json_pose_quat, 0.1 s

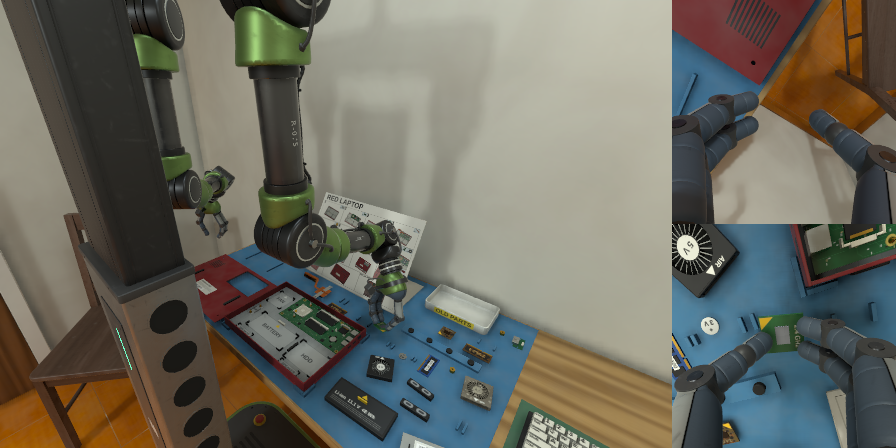R 345 -269 52, -18 2 -98, 21 98 -2, 20, tips 0 -19 146, 12 19 146, -12 19 147. L 266 488 108, 0 0 -100, -50 87 0, 42, tips 0 30 146, 12 -29 146, -12 -29 147. Base. Camera -245 -623 652, 68 61 -41, 67 -74 0
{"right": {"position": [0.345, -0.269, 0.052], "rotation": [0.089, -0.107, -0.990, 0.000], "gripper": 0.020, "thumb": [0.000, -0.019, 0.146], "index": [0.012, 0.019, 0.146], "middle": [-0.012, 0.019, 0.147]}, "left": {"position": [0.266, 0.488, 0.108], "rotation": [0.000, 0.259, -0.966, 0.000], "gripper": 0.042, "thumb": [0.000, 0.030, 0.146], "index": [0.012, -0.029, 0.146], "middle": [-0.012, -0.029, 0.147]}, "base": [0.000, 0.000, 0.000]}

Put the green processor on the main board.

{"right": {"position": [0.328, -0.222, 0.061], "rotation": [0.048, -0.241, -0.969, -0.003], "gripper": 0.005, "thumb": [0.000, -0.009, 0.142], "index": [0.012, 0.014, 0.145], "middle": [-0.012, 0.010, 0.144]}, "left": {"thumb": [0.000, 0.031, 0.145], "index": [0.012, -0.030, 0.147], "middle": [-0.012, -0.030, 0.147]}}
